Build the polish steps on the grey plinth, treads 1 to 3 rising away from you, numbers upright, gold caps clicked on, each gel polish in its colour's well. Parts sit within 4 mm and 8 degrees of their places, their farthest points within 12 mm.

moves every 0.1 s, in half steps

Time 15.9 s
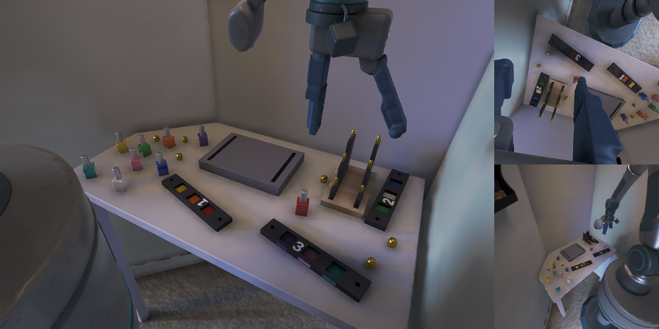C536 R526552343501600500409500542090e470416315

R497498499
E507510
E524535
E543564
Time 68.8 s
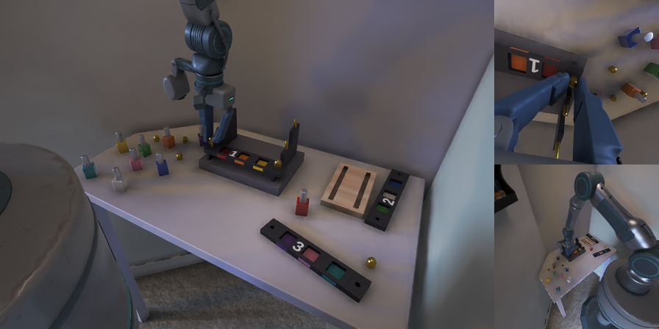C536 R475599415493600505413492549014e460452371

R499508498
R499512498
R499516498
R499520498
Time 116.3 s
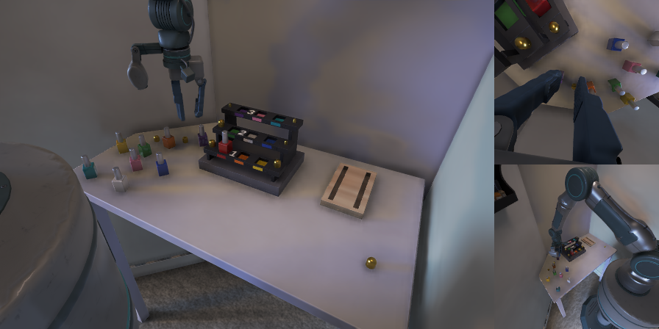C536 R455591430498600502404499473027e444448374

R454558564499436496500
R464562553499450497500
R476556535501466498500
R491540515
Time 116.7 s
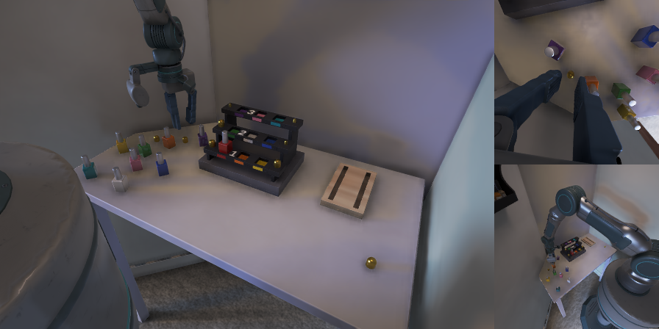C536 R448604441500600500418500443027e439463383

R498522503
R500510500502500501500
R501504498
R501500498
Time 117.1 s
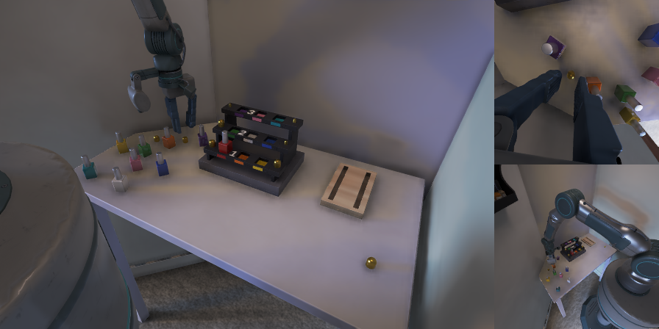C536 R448606441500600500418500443027e439466385

hold
hold
R501508498
R501520498
R501534498
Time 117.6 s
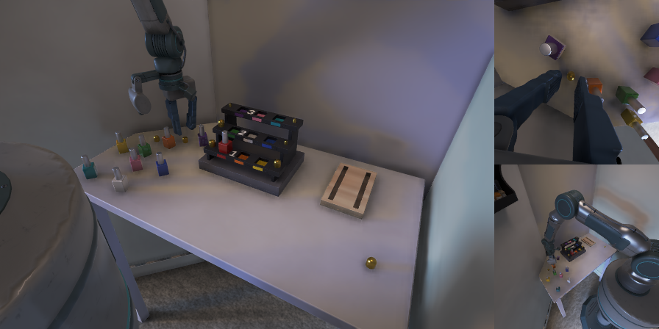C536 R448608441500600500418500443027e439468386

R503538500
R503532500
R502520497
R502508497
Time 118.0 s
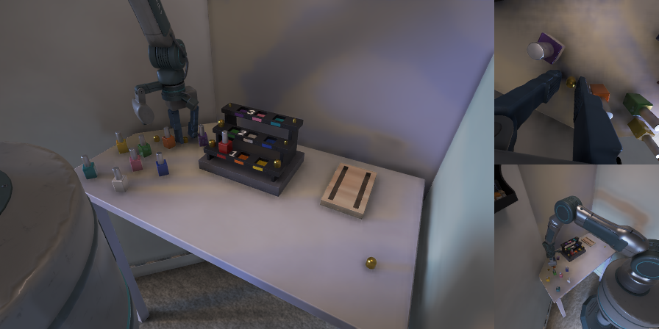C536 R449616442500600500418500443027e440474387

hold
hold
R500498497
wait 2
R501496498500502500473
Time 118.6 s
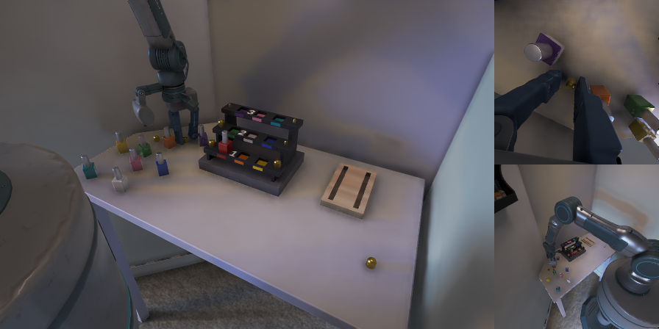C536 R449617441500600501418500443027e440474388

hold
hold
R499498497
hold
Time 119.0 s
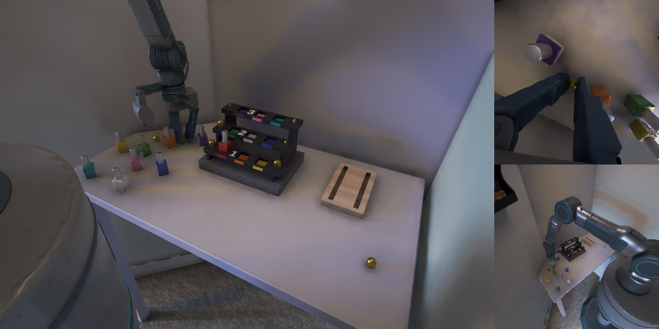C536 R449616441500600500417500444014e440474388

hold
R501488498
R501470498
R501440498
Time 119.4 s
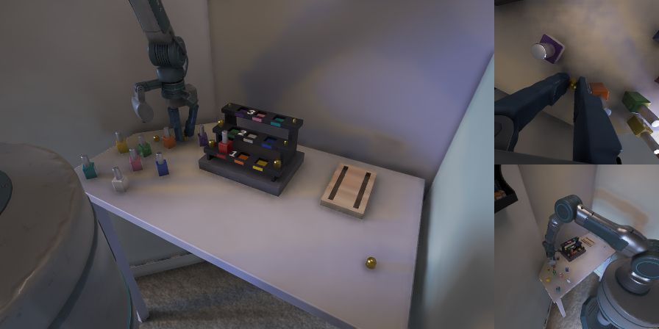C536 R449613442500600501417500444014e439472387

R499408497
R504396498
R511406495
R522426493499510502500
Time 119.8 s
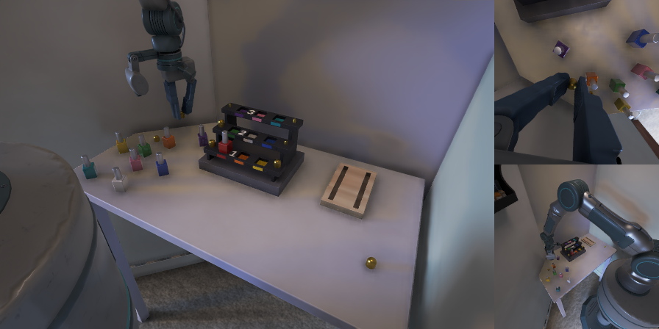C536 R450595441500600501417501444014e439457381

R534444492501532503500
R553458489502552504500
R572462485502566505500
R582462484500572504500
